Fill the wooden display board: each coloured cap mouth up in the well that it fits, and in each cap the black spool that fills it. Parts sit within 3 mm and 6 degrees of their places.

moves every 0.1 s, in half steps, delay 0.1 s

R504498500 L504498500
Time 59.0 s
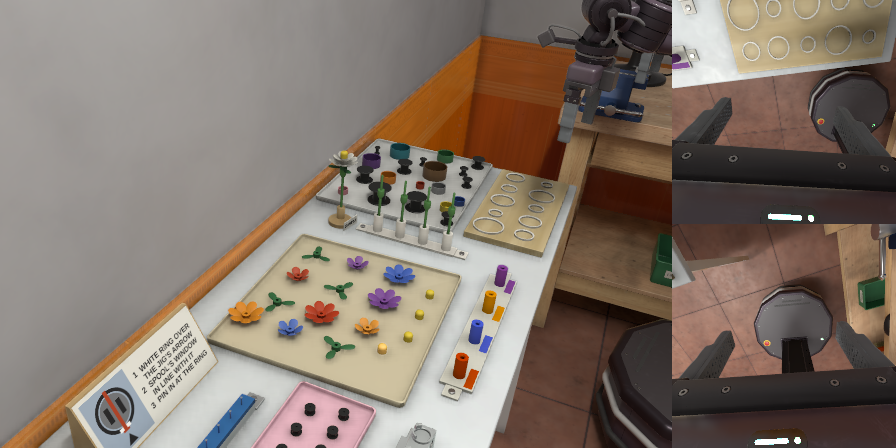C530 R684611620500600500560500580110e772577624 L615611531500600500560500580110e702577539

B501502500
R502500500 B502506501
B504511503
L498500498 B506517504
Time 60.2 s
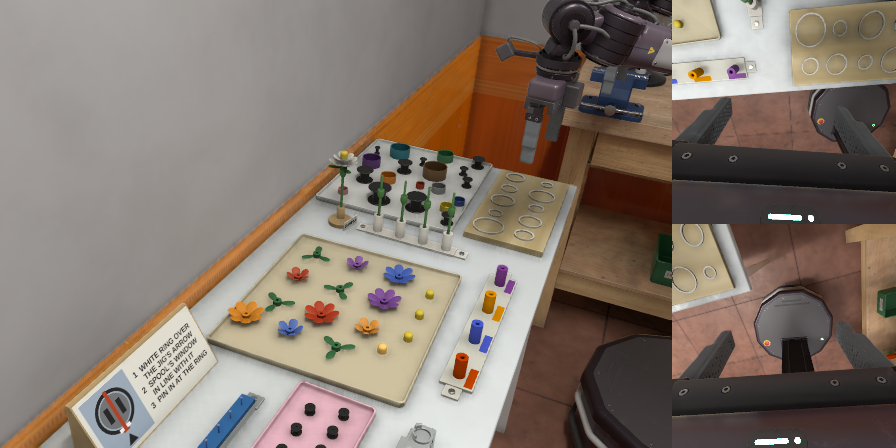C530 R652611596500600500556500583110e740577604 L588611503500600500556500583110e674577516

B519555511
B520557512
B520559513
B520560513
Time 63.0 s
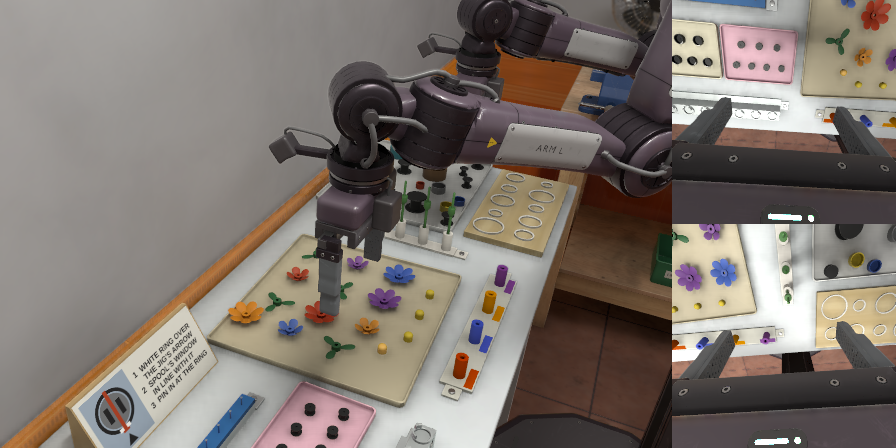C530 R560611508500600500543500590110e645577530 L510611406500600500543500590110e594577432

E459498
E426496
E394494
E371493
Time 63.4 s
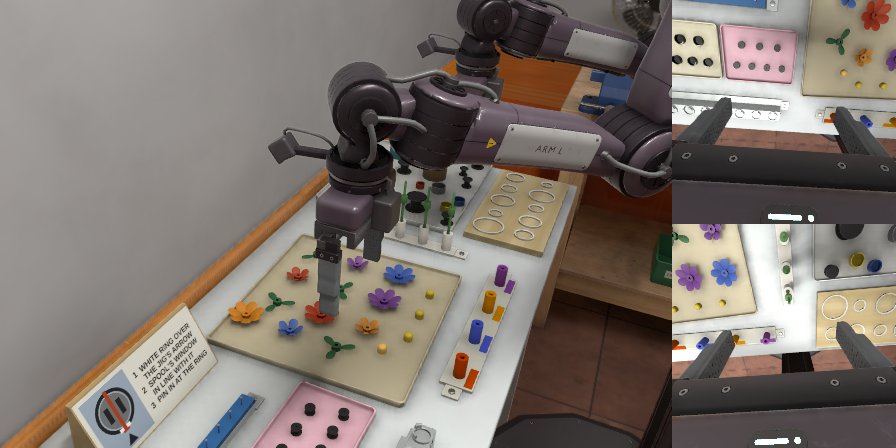C530 R560611508500600500543500590110e645577530 L510611407500600500543500590110e594577432

E359493
E361493
E376494
E403495
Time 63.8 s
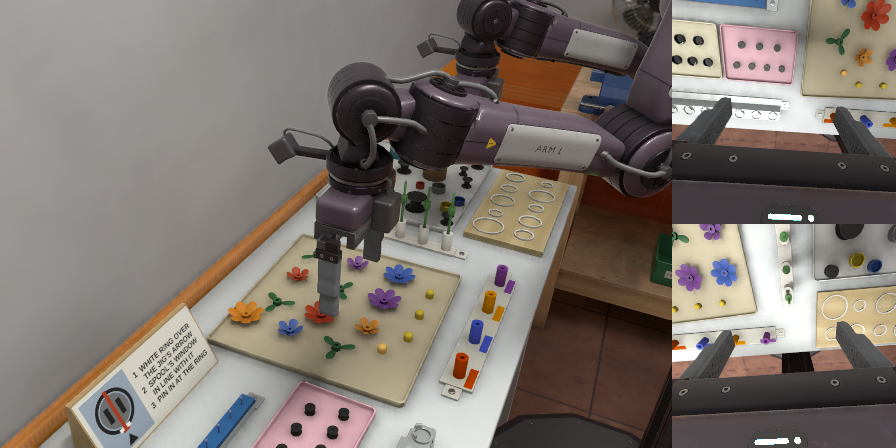C530 R560611508500600500543500590110e645577530 L510611406500600500543500590110e594577432

E439497
hold
hold
hold
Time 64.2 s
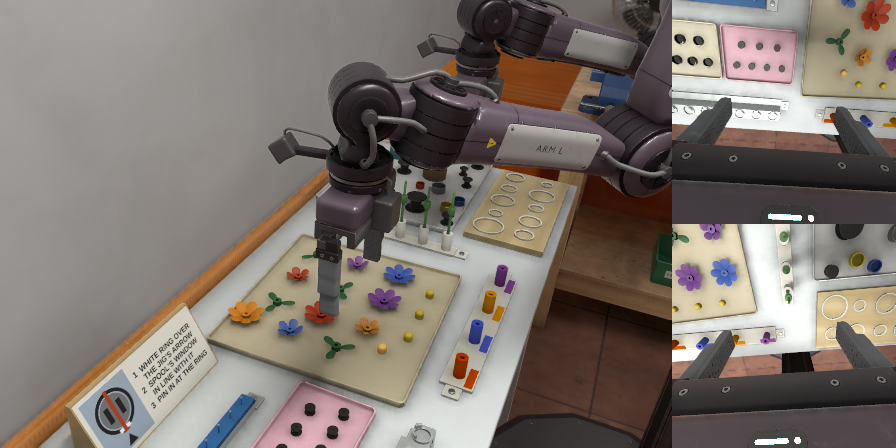C530 R560611508500600500543500590110e645577530 L510611406500600500543500590110e594577432

hold
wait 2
R505500520500504500500
R505500541500510500484
R506500563500518500500
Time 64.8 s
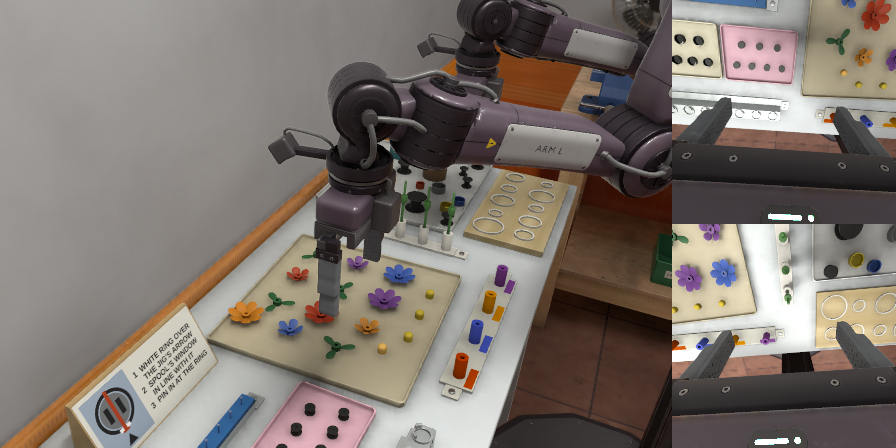C530 R560611509500600500544500590110e645577530 L510611406500600500543500590110e594577432

R506500581500526500465
R507500597500532500500
R507500602500534500465
R508502604501534501500
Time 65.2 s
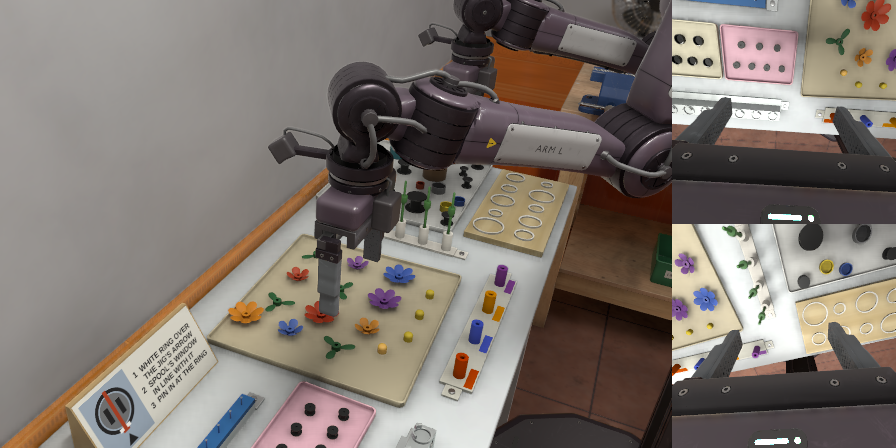C530 R560611526501600500560500580086e648577533 L510611407500600500543500590110e594577432

R508502604501536501500
R507500605500536500500
R507500605500534500500
R507500605500534500500
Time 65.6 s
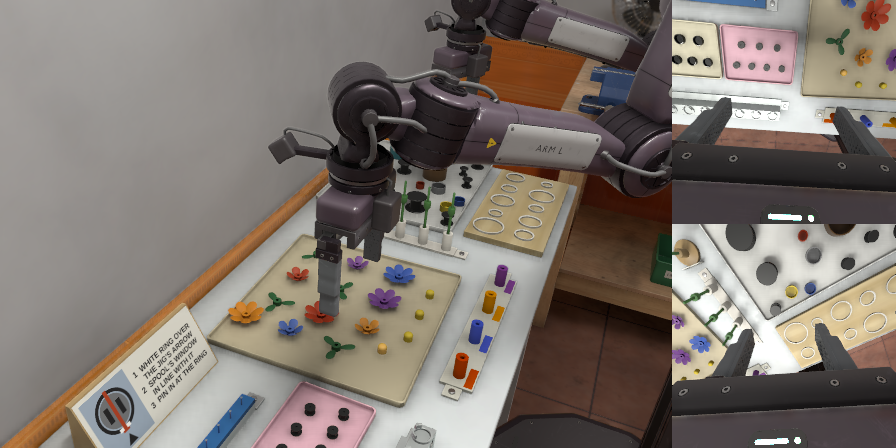C530 R562612549500600499579500562065e649577536 L510611407500600500543500590110e594577432

R507502605501536501500
R507504602501536501500
R509506598501532499500
R506510584501528499500
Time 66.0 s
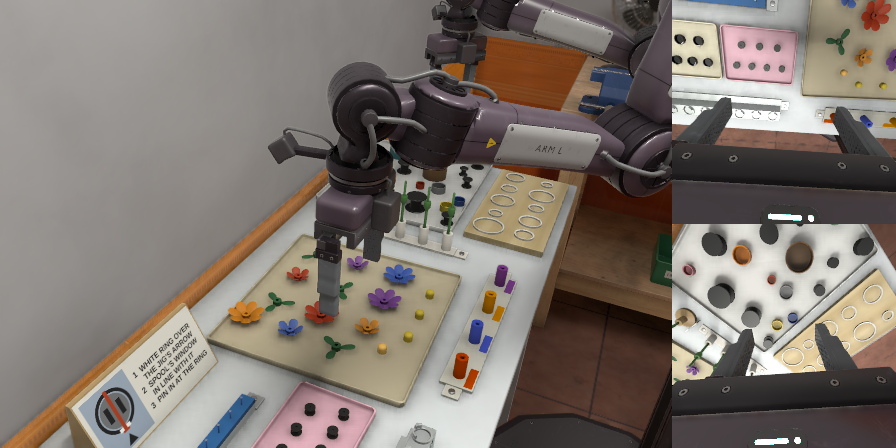C530 R563613572500600499592501538065e645577540 L510611407500600500543500590110e594577432

R506518565501522501500
R505522541501512501500
R505520523
R502512509
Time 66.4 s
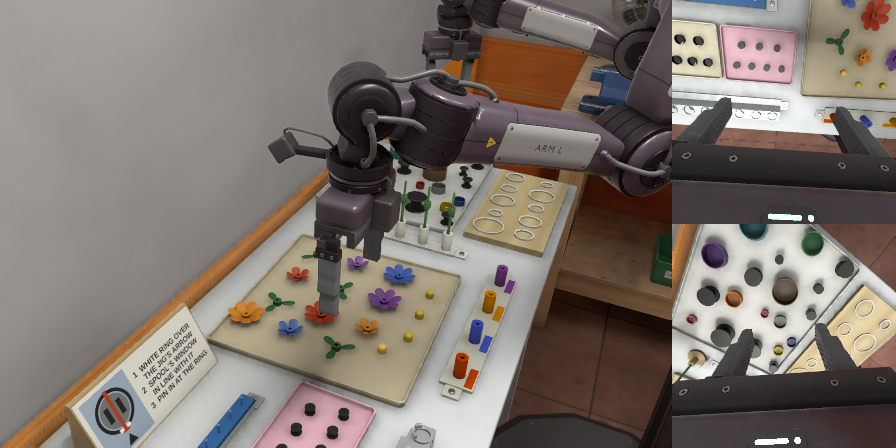C530 R563617586500600499597500523065e642576543 L510611407500600500543500590110e594577432

R503504500500500500500
hold
R503498500
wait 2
R503498500
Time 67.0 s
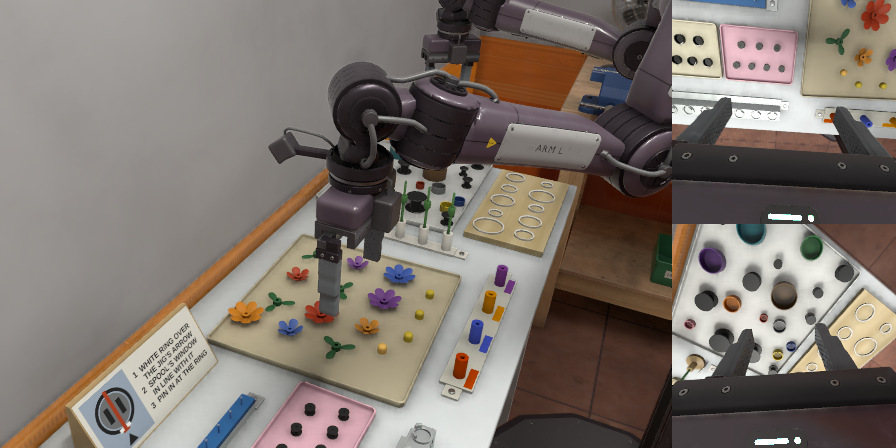C530 R564618588500600500597500522065e642576544 L510611407500600500543500590110e594577432

R506498500
hold
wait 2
R501502501 L503502500
R501510501e496512501 L503510500e499512499
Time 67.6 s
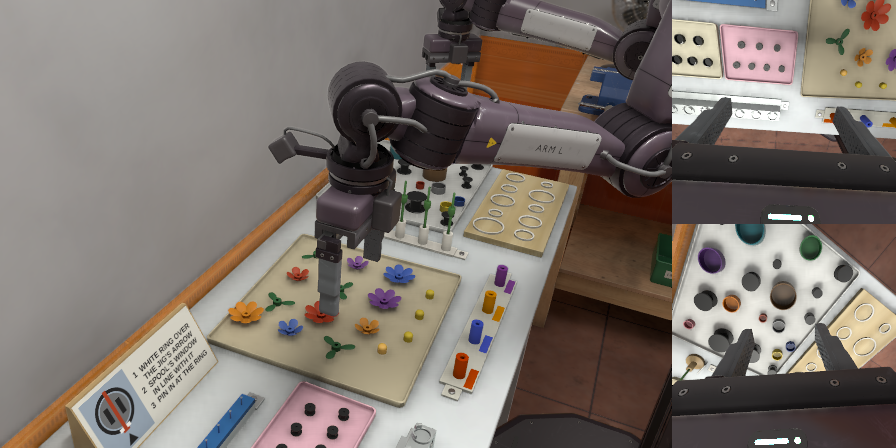C530 R564618588500600500597500523065e642576544 L510611407500600500543500590110e594577432

R503524500e496528501 L503524500e497528500
R503538500e499538501 L501538501e497540500
R503548500e497540500 L501546501e499542499
R503550500e497540500 L503548500e500542497
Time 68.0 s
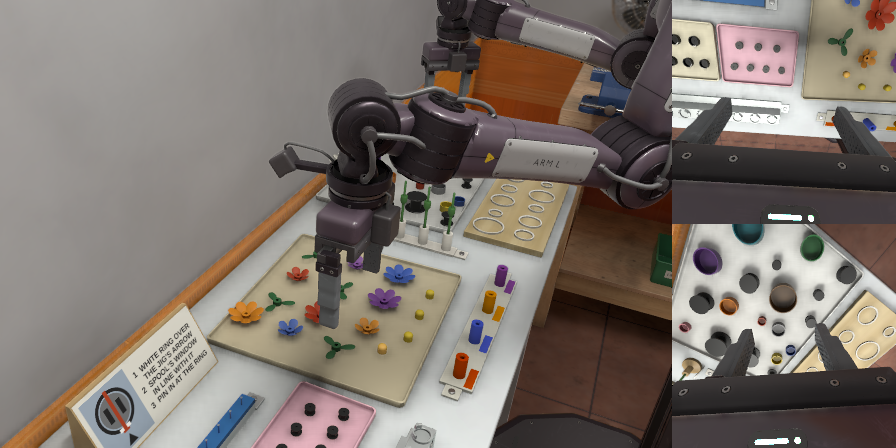C530 R564624588500600500597500523065e642581543 L510617407500600500543500590110e594582432

R501544499e497540500 L503542500e500540497
R501538499e496540501 L503538500e499540499
R503540500e497540503 L503540500e499540499
R503540500e497540503 L503540500e499540499
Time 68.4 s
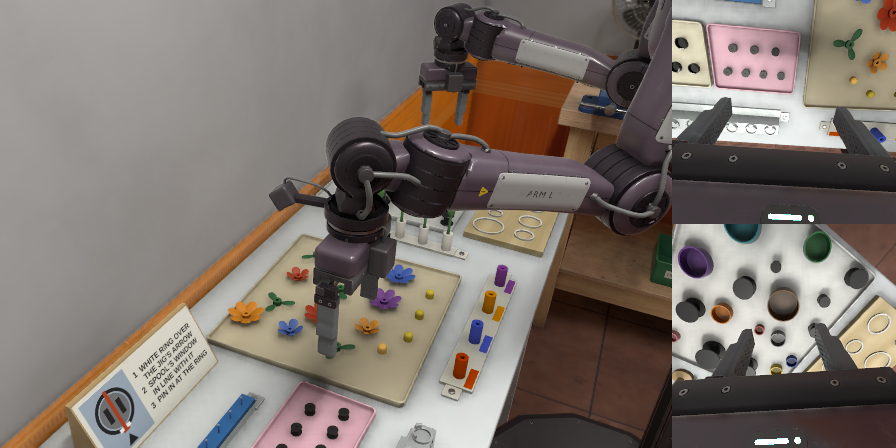C530 R564635588500600500597500523065e642592543 L510628407500600500543500590110e595593432

R503538500e496540501 L503538500e496540498
R503538500e496540501 L503538500e496540498
R503538500e496540501 L501538501e496540498
R501538501e497540503 L501538501e496540498
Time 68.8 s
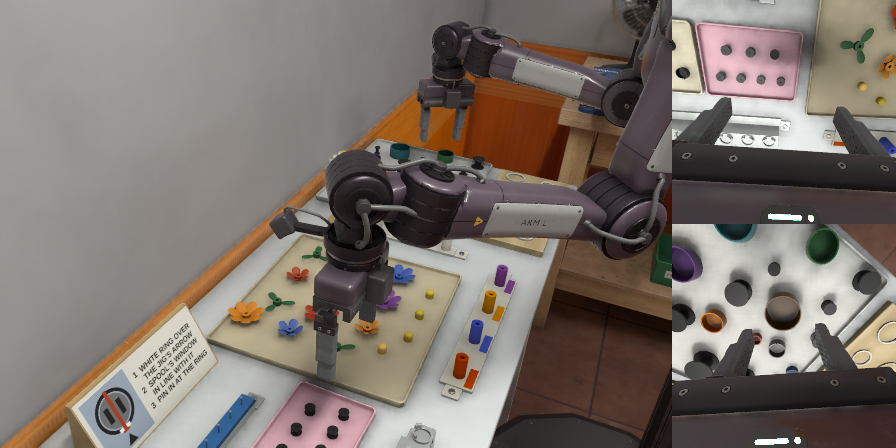C530 R564643588500600500597500523065e642599543 L510636407500600500543500590110e595600432

R501538501e497540503 L501536499e496540498
R503532500e497540503 L501530499e496540498
R501520499e497532503 L503518500e494532500
hold
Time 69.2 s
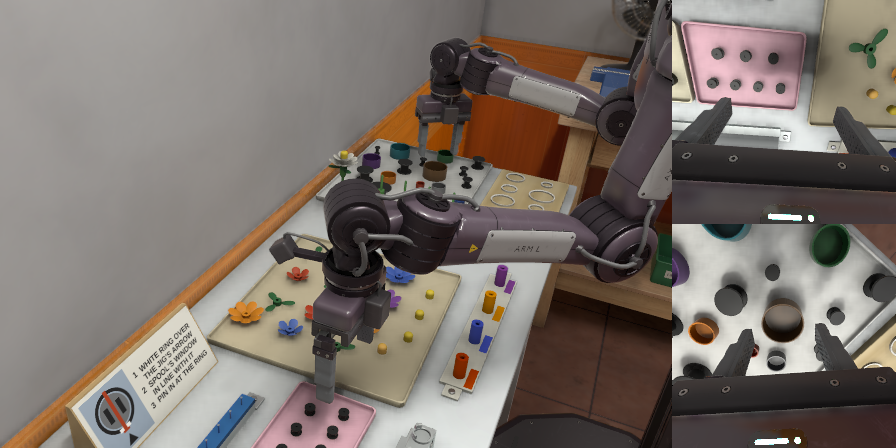C530 R564651588500600500597500523065e642608543 L510645407500600500543500590110e594609432

hold
hold
hold
R503500500
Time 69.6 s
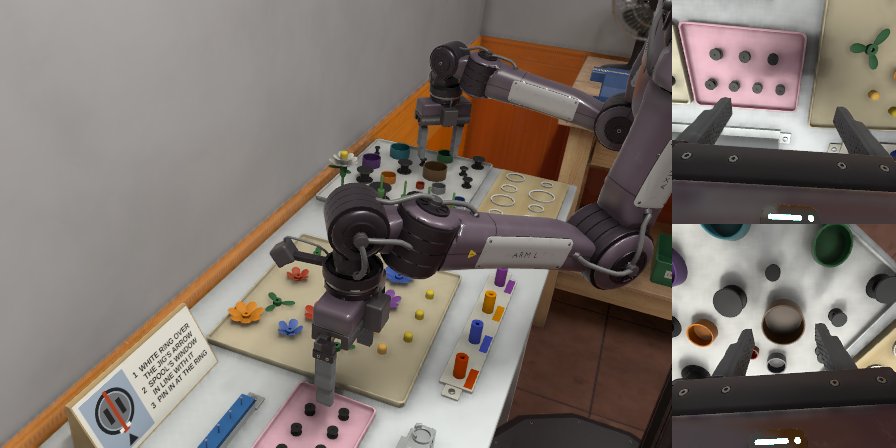C530 R564652588500600500597500523065e642610543 L510645407500600500543500590110e594611433

R503502500
R501510499
R500520497
R501524499
R503526500
